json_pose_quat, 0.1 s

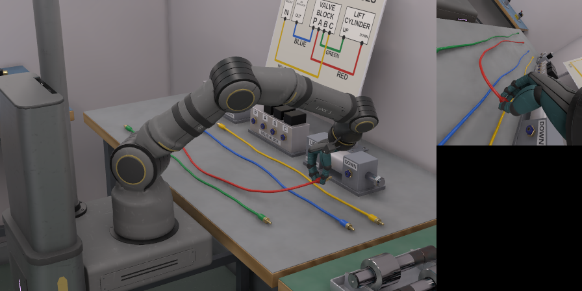R 484 -59 918, 0 0 -100, -7 100 0, 7, tips 13 28 105, 21 47 105, 6 48 106. Base. Camera -458 -1236 1617, 46 80 -38, 87 -50 -1
{"arm": {"position": [0.484, -0.059, 0.918], "rotation": [0.002, 0.033, -0.999, 0.000], "gripper": 0.007, "thumb": [0.013, 0.028, 0.105], "index": [0.021, 0.047, 0.105], "middle": [0.006, 0.048, 0.106]}, "base": [0.000, 0.000, 0.000]}

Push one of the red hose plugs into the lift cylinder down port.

{"arm": {"position": [0.504, -0.058, 0.917], "rotation": [-0.002, 0.022, -1.000, 0.001], "gripper": 0.000, "thumb": [0.015, 0.053, 0.094], "index": [0.018, 0.036, 0.101], "middle": [0.004, 0.036, 0.100]}}
